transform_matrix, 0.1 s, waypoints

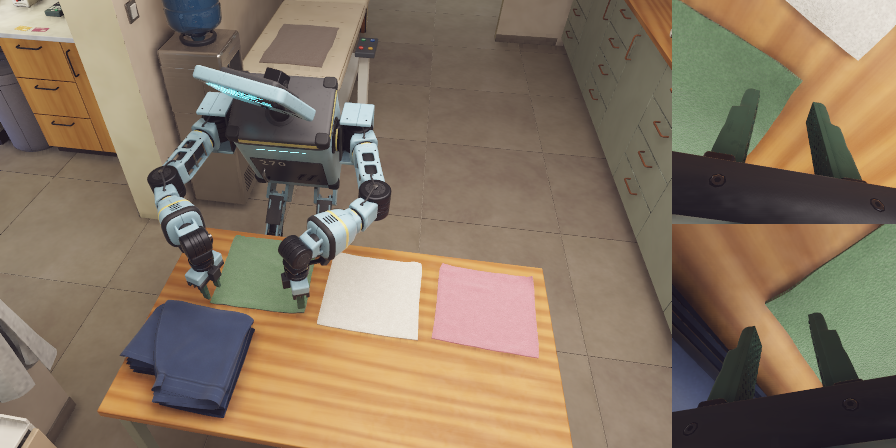R 641 -118 863, -4 2 -100, -95 32 5, 39. L 637 150 865, -4 -1 -100, 93 37 -4, 39. Base. Camera 1510 394 2033, -71 -11 -69, -15 99 0
right matrix: -0.318 -0.947 -0.042 0.641 -0.948 0.317 0.021 -0.118 -0.006 0.046 -0.999 0.863; gripper: 0.039
left matrix: -0.365 0.930 -0.039 0.637 0.931 0.365 -0.008 0.150 0.007 -0.039 -0.999 0.865; gripper: 0.039
base: 0.000 0.000 0.000

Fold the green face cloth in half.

right matrix: -0.310 -0.947 -0.088 0.643 -0.951 0.308 0.034 -0.122 -0.005 0.094 -0.996 0.825
left matrix: -0.374 0.924 -0.075 0.639 0.927 0.373 -0.029 0.151 0.001 -0.081 -0.997 0.827
